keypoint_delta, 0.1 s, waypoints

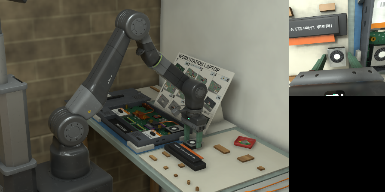R 204 799 1657, 0 100 0, -51 0 86, 70. Base. Camera 827, 0 34 94, 100 -1 0

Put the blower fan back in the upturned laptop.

R501501500498501500499500500 B500500500
